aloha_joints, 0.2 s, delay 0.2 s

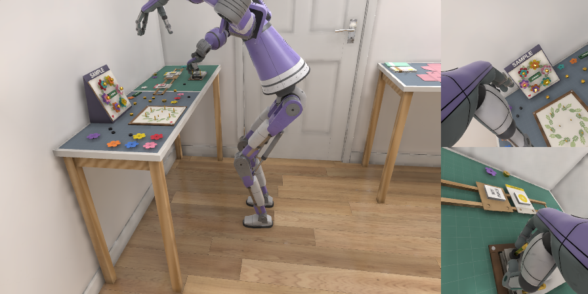R joints 79 70 -81 126 23 -83 105, 437 -314 820, 3 -3 -100, 78 -62 4, 13, tips 17 27 106, 17 66 108, 7 44 69, -10 41 62. L joints 44 106 16 124 100 -78 38, 399 325 1180, 0 0 -100, -100 0 0, 96, tips 15 12 123, 21 -106 124, 4 -106 125, -13 -107 122. Torso joints 413. Base. Camera -70 1551 1346, 17 -86 -48, -99 -16 -5
[0.776, 1.851, 0.283, 2.159, 1.749, -1.361, 0.656, 1.00, 0.015, 0.012, 0.123, 0.021, -0.106, 0.124, 0.004, -0.106, 0.125, -0.013, -0.107, 0.122, 1.372, 1.225, -1.420, 2.203, 0.402, -1.457, 1.828, 0.13, 0.017, 0.027, 0.106, 0.017, 0.066, 0.108, 0.007, 0.044, 0.069, -0.010, 0.041, 0.062, 0.413, 0.000, 0.000, 0.000]

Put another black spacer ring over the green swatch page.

[0.776, 1.850, 0.282, 2.159, 1.749, -1.361, 0.656, 1.00, 0.015, 0.012, 0.123, 0.021, -0.106, 0.124, 0.004, -0.106, 0.125, -0.013, -0.107, 0.122, 1.376, 1.229, -1.416, 2.210, 0.408, -1.462, 1.824, 0.14, 0.017, 0.027, 0.106, 0.017, 0.066, 0.108, 0.006, 0.044, 0.074, -0.010, 0.040, 0.066, 0.413, 0.000, 0.000, 0.000]
